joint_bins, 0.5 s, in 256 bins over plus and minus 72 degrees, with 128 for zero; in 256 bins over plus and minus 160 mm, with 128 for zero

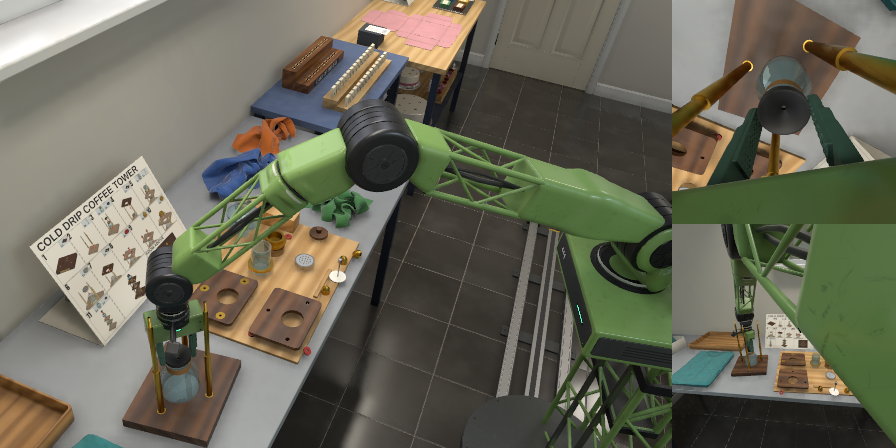R joints -18 67 67 0 46 75, 1027 312 135, 0 0 -100, 84 54 0, 55. Torso joints 816. Base. Camera 693 1087 1189, 3 -78 -63, -99 -13 10

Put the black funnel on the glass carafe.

128 128 128 128 127 128 110 128 128 128 128
